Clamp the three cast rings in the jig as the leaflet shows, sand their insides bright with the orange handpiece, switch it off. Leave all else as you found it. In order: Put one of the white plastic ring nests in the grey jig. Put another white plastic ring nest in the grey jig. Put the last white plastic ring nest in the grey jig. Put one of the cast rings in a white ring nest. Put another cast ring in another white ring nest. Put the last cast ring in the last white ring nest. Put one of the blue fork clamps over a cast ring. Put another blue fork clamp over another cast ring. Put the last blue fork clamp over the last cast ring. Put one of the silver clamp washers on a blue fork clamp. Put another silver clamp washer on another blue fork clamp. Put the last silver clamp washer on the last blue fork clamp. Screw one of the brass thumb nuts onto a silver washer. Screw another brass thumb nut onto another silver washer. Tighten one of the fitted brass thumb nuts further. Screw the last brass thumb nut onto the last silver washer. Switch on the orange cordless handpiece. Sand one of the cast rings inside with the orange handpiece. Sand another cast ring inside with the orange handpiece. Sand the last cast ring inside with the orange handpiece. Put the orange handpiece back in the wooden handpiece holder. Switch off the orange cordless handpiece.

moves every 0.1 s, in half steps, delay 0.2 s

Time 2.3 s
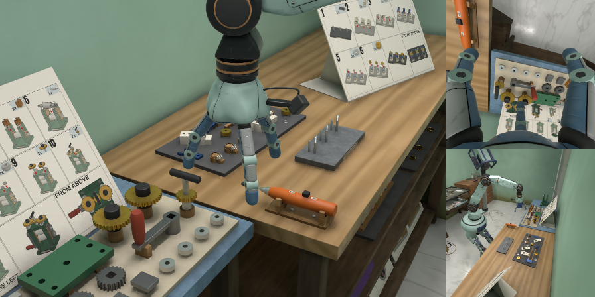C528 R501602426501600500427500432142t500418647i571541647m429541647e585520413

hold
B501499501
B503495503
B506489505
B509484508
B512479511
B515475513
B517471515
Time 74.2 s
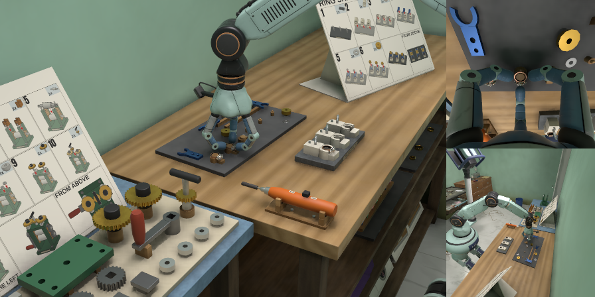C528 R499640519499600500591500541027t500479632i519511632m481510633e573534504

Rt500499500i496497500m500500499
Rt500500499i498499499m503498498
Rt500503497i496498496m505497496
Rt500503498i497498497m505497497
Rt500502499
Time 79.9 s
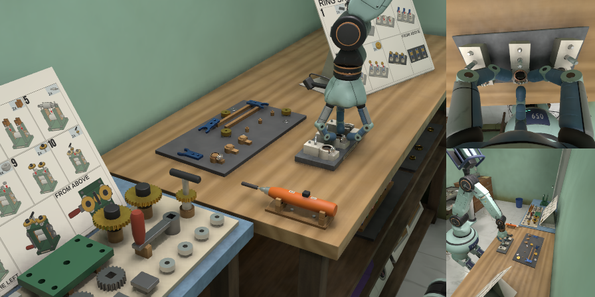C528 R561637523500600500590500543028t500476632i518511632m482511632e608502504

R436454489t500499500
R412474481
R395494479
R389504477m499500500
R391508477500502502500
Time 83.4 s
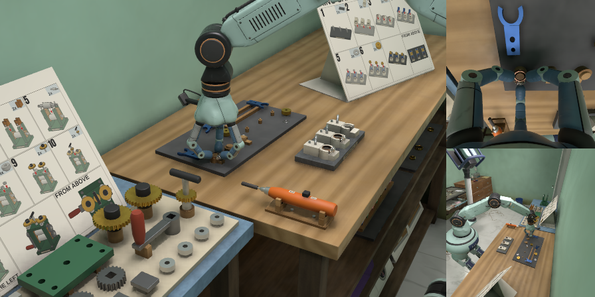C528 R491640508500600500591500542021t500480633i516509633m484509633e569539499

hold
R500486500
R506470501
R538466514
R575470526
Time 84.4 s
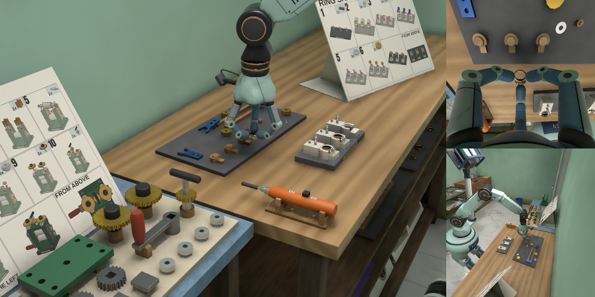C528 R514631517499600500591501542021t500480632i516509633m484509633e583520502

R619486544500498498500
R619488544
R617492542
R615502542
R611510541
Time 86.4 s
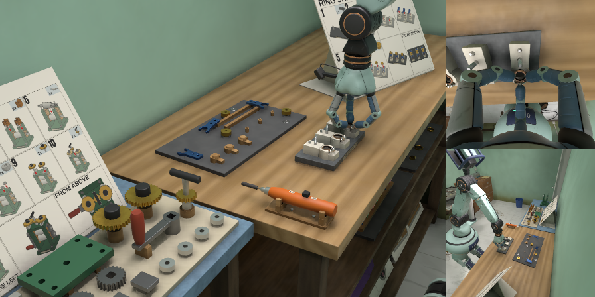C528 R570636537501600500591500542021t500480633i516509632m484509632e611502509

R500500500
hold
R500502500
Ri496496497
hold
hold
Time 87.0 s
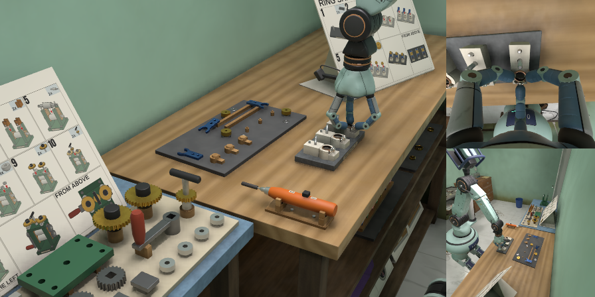C528 R570637537500600500591500542021t500480632i516509632m484509632e611502509

hold
R500502498
hold
R498502498
hold
R500502500
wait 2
R502502500
R504502502
R504502500
hold
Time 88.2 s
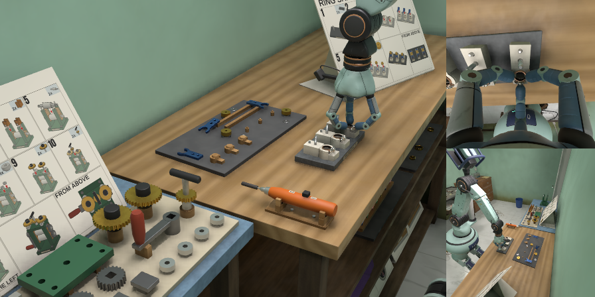C528 R570637537500600500591500542022t500480632i516509632m484509632e611502509

R500502498
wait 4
Rt500502499i498498498m502498498
Rt500499500i499500500m501500500
Rt500498500i502501500m498501500
R500502500t500496500i503502500m497502500
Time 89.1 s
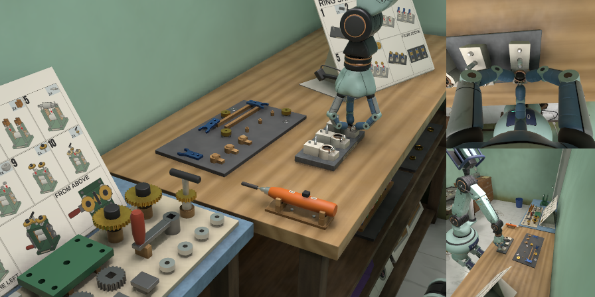C528 R570637537500600500591500542022t500480632i516509632m484509632e611502509

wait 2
Ri502501501
Rt500499501
R500496500
R500484500i502501501
R490464497500496500500t500491502i511507504m489506504
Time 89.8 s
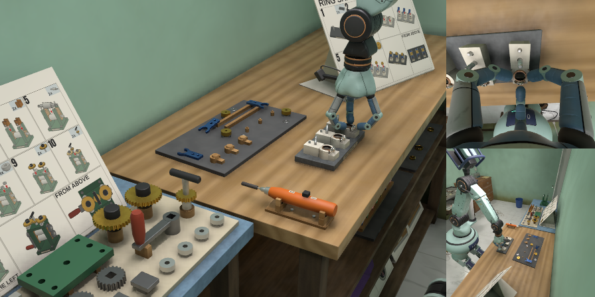C528 R570637537500600500591500542028t500477632i518510632m481511632e611502509

R469442491500488500500t500487508i519511514m481511514
R442442482500480502500t500483513
R413460475502470504500
R396484471502464504500
R388496469500464504500
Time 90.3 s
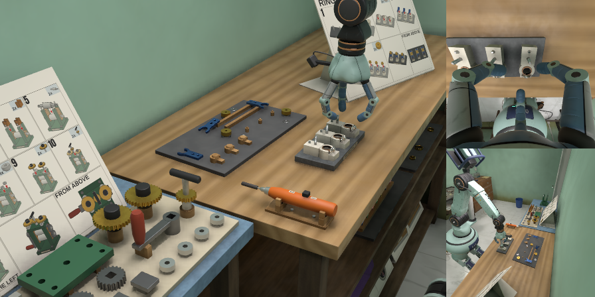C528 R563626535500600500587500550063t500463641i536520644m465520644e614499505

R388502469500464504500
R388506469500462504500t500499500
R388510469501462506500
R390514469499462506500
R390514469499462506500
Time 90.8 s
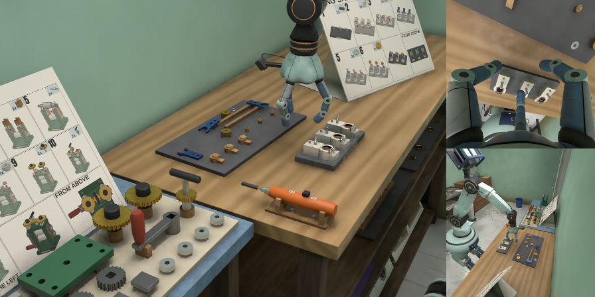C528 R534624527497600501565501576072t500457646i539522646m462522646e600507504

R388514469499462506500
R388514469499462506500
R390516469499462506500
R388516469499462506500
R388516471499464506500
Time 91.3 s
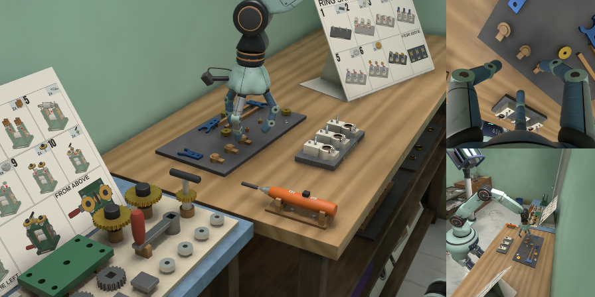C528 R504628518493600498534504594072t500456646i539522646m462522646e582522503

R403516474499468506500
R430512481499476506500
R459506490498486504500
R481504496
hold
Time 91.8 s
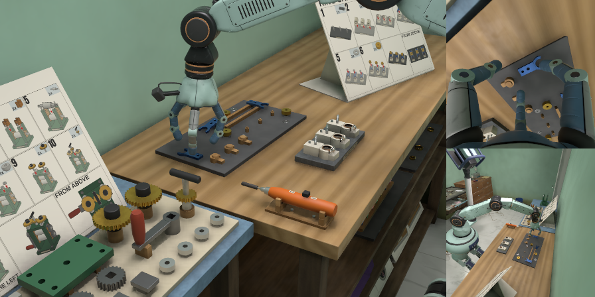C528 R477632510491599494503506600072t500456646i539522646m462522646e566546501

hold
hold
R502516500500500502500
R502530498
R500530498
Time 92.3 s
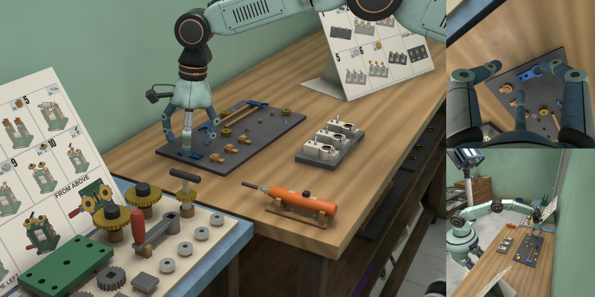C528 R475632510490599494501506600072t500456646i539522646m462522646e565549500

R500522500
R496512498
R491504495
R487500493
R489498493
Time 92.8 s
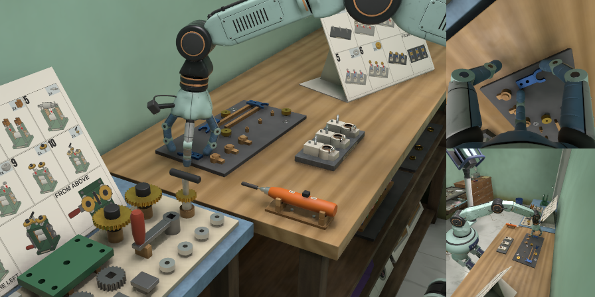C528 R475638509489599494501506600072t500456646i538522646m462522646e564551501

R496488496
R500480500
R502484502
hold
hold
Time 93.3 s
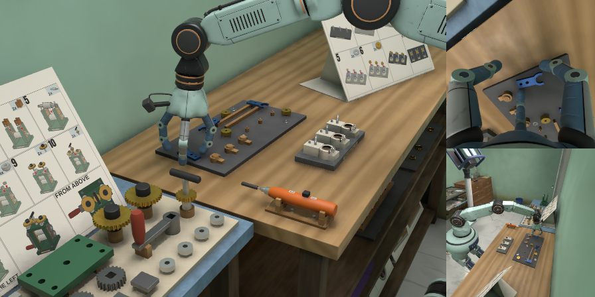C528 R473636508489599494501506600072t500456646i538522646m462522646e563553500

hold
R506496521504496498500t500507494i489494487m510494487
R513494547506490495500t500511489i489494486
R522494576505484491500t500511487i491495489m509495489
R530494597509478487500t500509492i491495496m509495496
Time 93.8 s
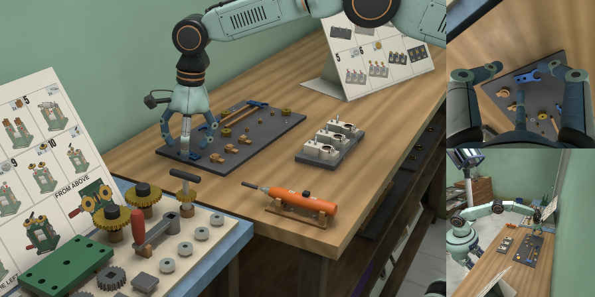C528 R474635511491599495499504600058t500461643i531518640m469518639e564552500

R535496607510476485500i497498499
R538496613510476485500t500504499i495497500
R536500613513476487500t500505500
R533502605513478489500t500495502i498499499
R527508582511482491500t500503500i499499500
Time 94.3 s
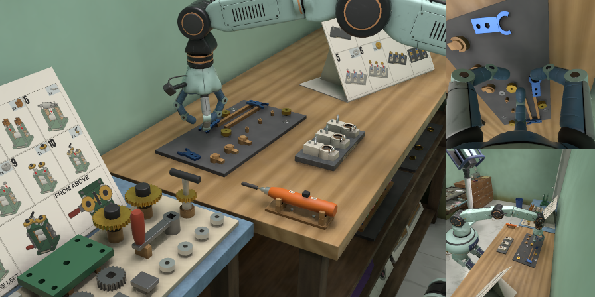C528 R483633539502600502478498598035t500473633i522513633m479512632e564559511

R518510552507488493500
R509508525
hold
R500500502
R500500500
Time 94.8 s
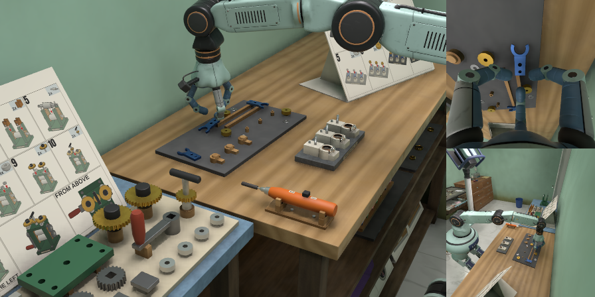C528 R488635555507599509466494594031t500476633i520511633m480512632e565569518

hold
R497504494502500500500
R495510490
R495516494
R500522500500500498500
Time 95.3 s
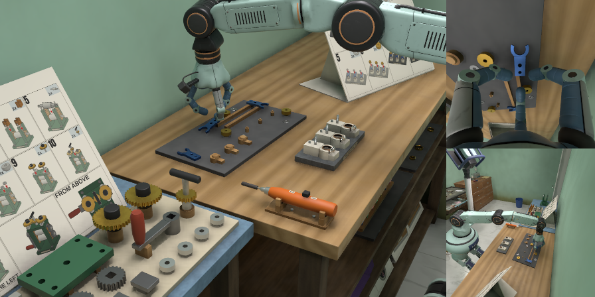C528 R488636555507599510466493594031t500477633i520511633m480512632e565568517

R502522502
R502520502
hold
hold
R498500500
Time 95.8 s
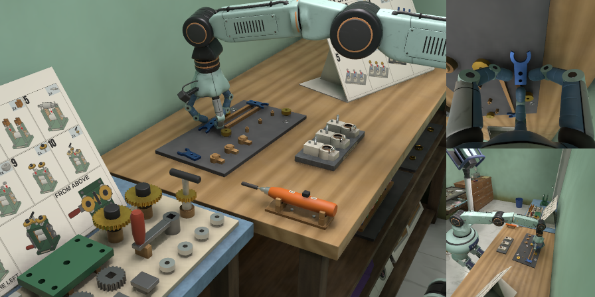C528 R488641554508599510466493594031t500477633i520511633m480512632e564572517

Rt500504500i495498500m504498500
hold
Rt500504500i495498500m504497500
Rt500504500i495497500m504497500
Rt500499500i500499500m504497500
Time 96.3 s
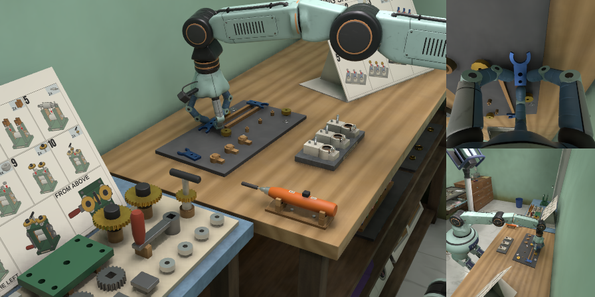C528 R488641554508599510466493594023t500480633i517510633m483510632e564573517

Rm504498500
Rt500502499i497498498m501500499
Rt500505498i494497496m503498497
Rt500503498i495497497m502499498
Rt500503498i495496497
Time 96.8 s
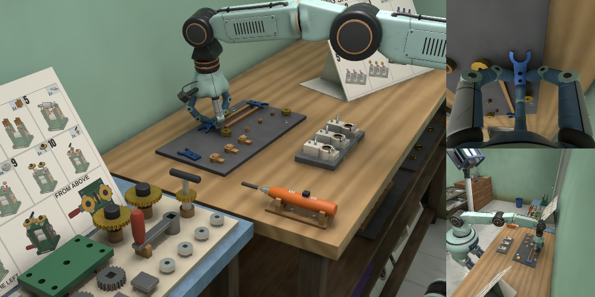C528 R488641555508599510466493594020t500480633i516509633m486507632e564573517

hold
hold
R500488500t500504498m503499499
R502478498500498500500i495495497
R513476491500486502500
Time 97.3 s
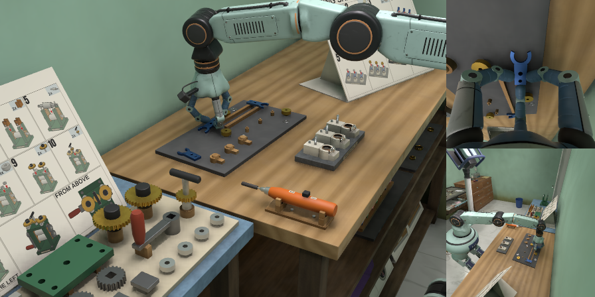C528 R488641554508599510466493594019t500480633i515510633m487507632e564573517

R528482481498474502500i495495496
R536480474496470502500i494495496
R536482474496470502500t500505497i493494495
R553482464496454502500
R577482446492430503500
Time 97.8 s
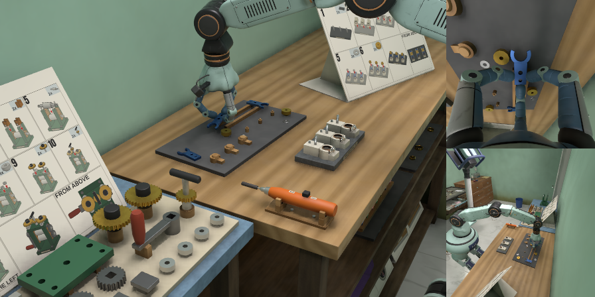C528 R494635550504599510450494586019t500481633i515510633m488507632e569551516

R596480434490416501500i494494495
R599484431490412499500
R599488431490410497500
R599490431489410495500
R599492431489410491500
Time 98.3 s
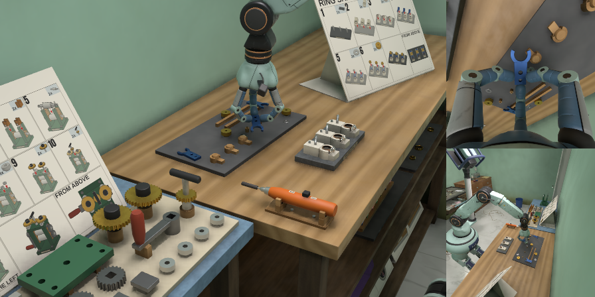C528 R515630535497600504406496534018t500481633i515510633m488507632e585522510

R597494431491410489500
R580500441491424491500
R560506458493444493500i494493495
R534508476495468494500
R513504491498488496500
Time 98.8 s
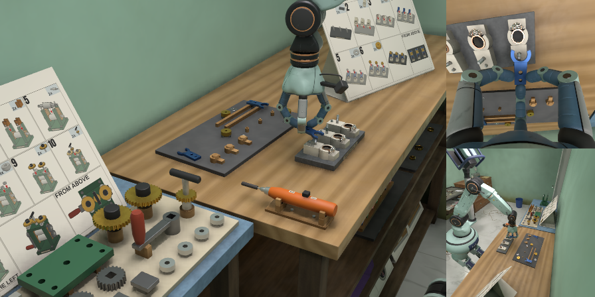C528 R540629517502600495409500458018t500481633i515510633m488507632e599507503

hold
R500500500500500498500
hold
R498500500495500492500i494492495m501500500
R496502500486500483500
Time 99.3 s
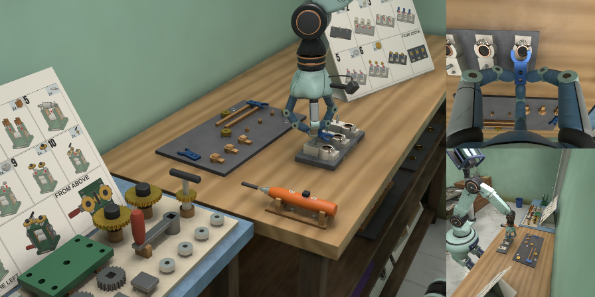C528 R543630515505600494414501450018t500480633i515510633m488507632e600506502

R494504501484500484500
R496504500
R500504500
R502508498500498500500
R500510500
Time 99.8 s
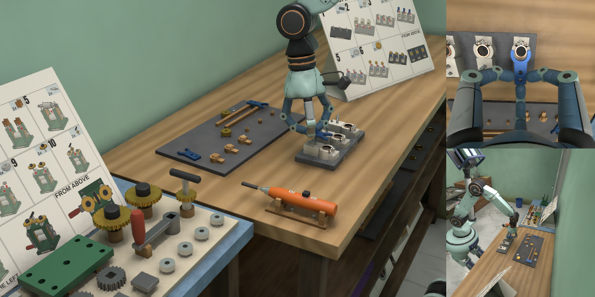C528 R542630515514598486414505449018t500480633i515510633m488507632e596510505

R500512500500498500500
R500512500
R500512500500498500500
R500510500
R500508500500502500500
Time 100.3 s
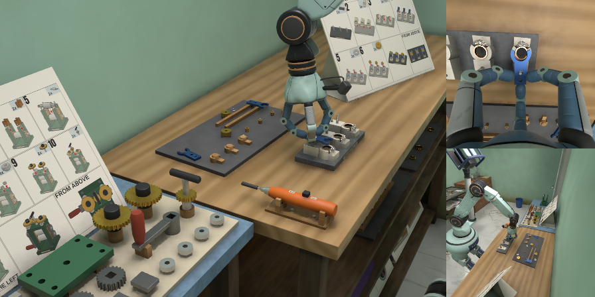C528 R543633515514598486415505448018t500480633i515510633m488507632e594511505

R500504500500506502500
R500502500500508502500
R500502502500508500500
R500506502500512500500
R500508500500516500500
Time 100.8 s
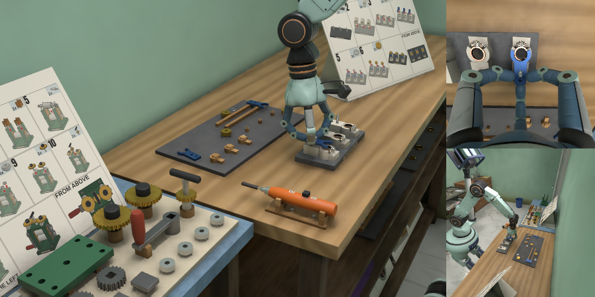C528 R543635515513598486413505451019t500480633i515510633m488507632e594512506

R500506500500514500500
hold
R500502500
hold
Ri494494495
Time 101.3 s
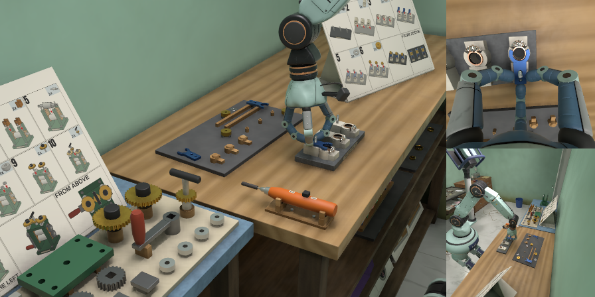C528 R542636515512598485409505460019t500480633i516509634m488507632e594512506

Rt500503499i497497498
Rt500499500i501500500m499500500
Rt500497500i502501500m498501500
Rt500496500i504502500m496502500
Ri503502500
Rt500500499m496503501
Rt500501500m497502501
Rt500502500i500500499
R500492500m498501500
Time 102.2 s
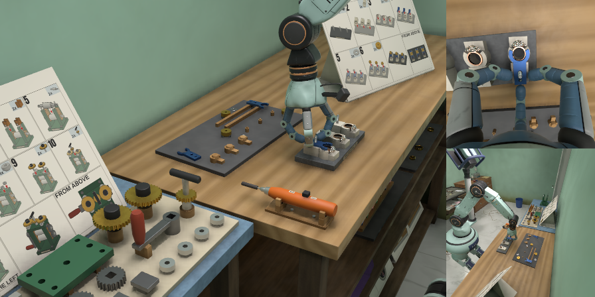C528 R543636515512598485409505460027t500477633i519511634m484510632e593512506

R500482500t500499500i501501499m498501500
R490478523t500499500m498501500
R476482557504498502500
R465492584506498503500
R458498597507498505500
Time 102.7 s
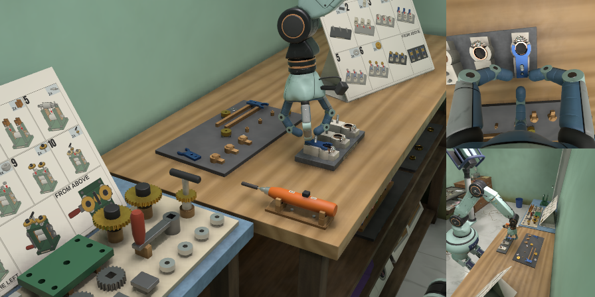C528 R541632519512598485409505460030t500477633i520512632m481511633e594512506

R456500603507498505500
R456504603507498505500
R456506603507498507500
R456506603509498507500
R456508603509498505500
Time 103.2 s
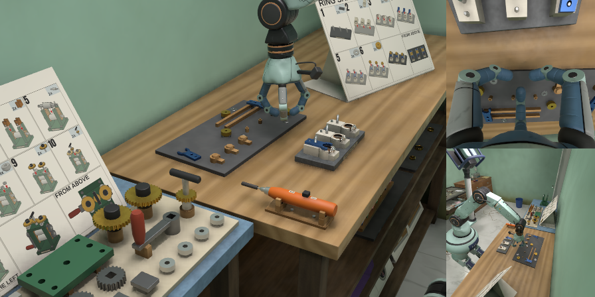C528 R529632546508599490409503458030t500477633i520512632m480512633e589520516

R456510601509498505500
R456510601509498507500
R458510601509498507500
R465508584507500505500
R474508561505500506500
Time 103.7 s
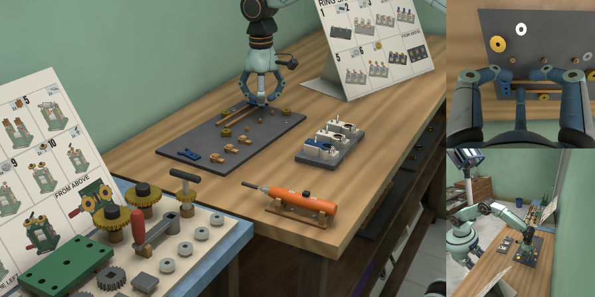C528 R519634571503600496410501457030t500477633i520512632m480512633e583537528

R485504534
R493502513
hold
hold
R498510498502500500500
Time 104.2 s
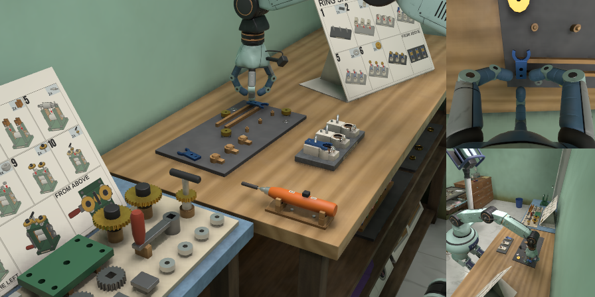C528 R513636585500600499410500456030t500477633i520512632m480512633e580550535

R498520498
R498524500
R500520500
R500512500
hold
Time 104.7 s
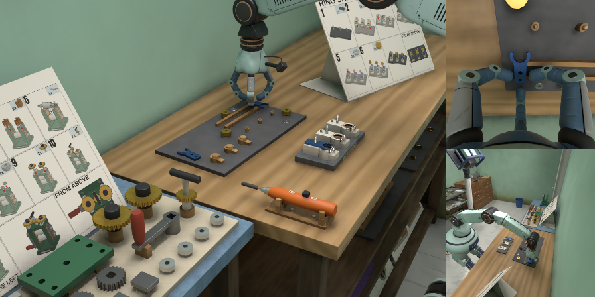C528 R512640585500600500410500456030t500477633i520512632m480512633e579552535

hold
Rt500506500i496498500m504497500
hold
Ri496497500m504497500
Rt500501500i496497500m505498500
Rt500499500i500499500m505498500
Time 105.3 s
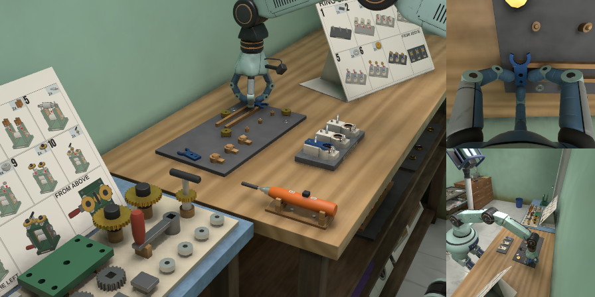C528 R512641585500600500410500456025t500480633i519511632m482510633e579552535

Rt500501499i498498499m502499499
Rt500504497i495497497m503498497
Rt500503498
Ri496497497m501499499
hold
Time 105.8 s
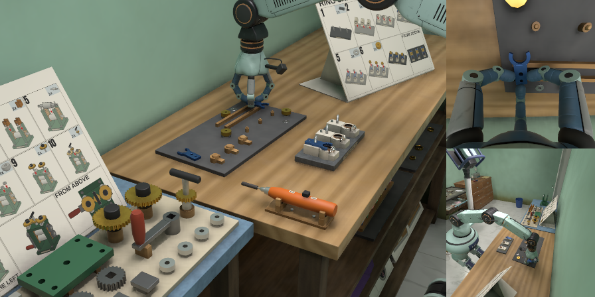C528 R512641585500600500410500456020t500481633i517510633m486508632e579552535

Rt500503498
hold
hold
R500488500
R504476496i496496497m501499499
R521470470
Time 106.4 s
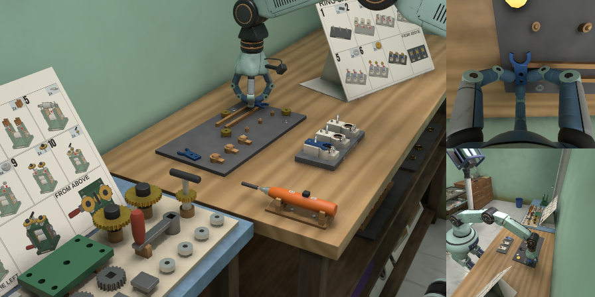C528 R512640585500600500410500456020t500482633i517510633m486507632e579552535

R544472437i496495497
R560472415502500500500t500504497i496495496
R566476405i495494496m502499499
R568480402
R570484402
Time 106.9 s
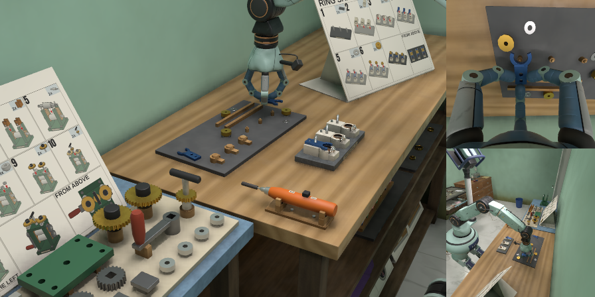C528 R522633571500600502410500456020t500481633i516510633m486507632e585533528

R570486400
R570486400
R568490400
R565494407
R553500426
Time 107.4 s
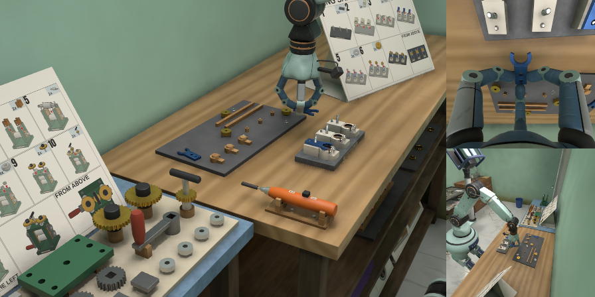C528 R541629544499600502410500456020t500481633i517510633m486507631e599511513

R537504448
R517506474i495493496m501500500
R503502494500498498500
hold
R500500500498500498500
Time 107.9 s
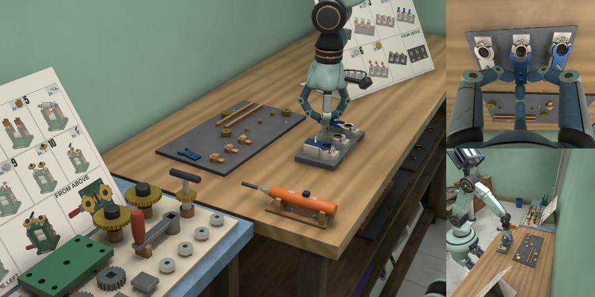C528 R552629529500600502410501456020t500481633i517510633m486507632e607503505

R500500500
hold
R500500500502500502500
R498500500507498507500
R498500498509496511500
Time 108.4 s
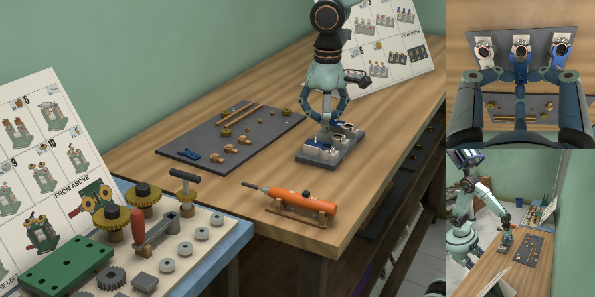C528 R552629529501600501410501456020t500481633i517510633m487507632e606503505

hold
R500502500
R500506502
R500510500502498502500
R500510500i495494495m500499500
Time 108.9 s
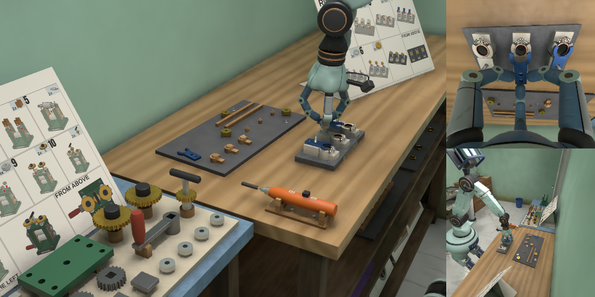C528 R551630529496600506411499454020t500481633i517510633m487507632e608502504

R500510500500498500500
R500512500
R500512500
R500510500
R500506500500502500500
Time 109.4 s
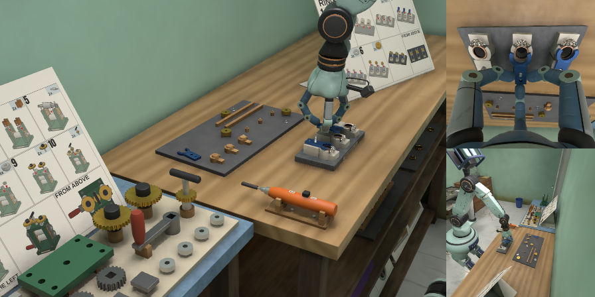C528 R551633529495600506412499453020t500481633i517510632m486507632e606503505

R500504500500506500500
R500502500500510500500
R500504500500510500500
R500506500500514500500
R500508500500516500500
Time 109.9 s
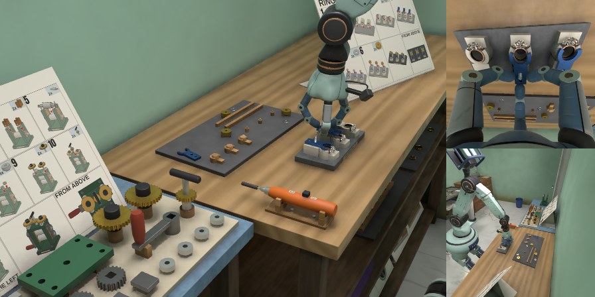C528 R551634530495600506410499457020t500481633i516510632m486506632e605504505

R500506500500510500500
hold
R500498500500496500500
hold
Ri494496497m504499498
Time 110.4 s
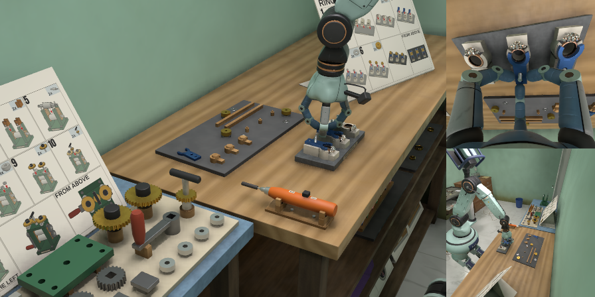C528 R551635530496600507406499465020t500481633i518509632m486506632e604504505

hold
Rt500505497i494495496m502500498
hold
hold
R500500498
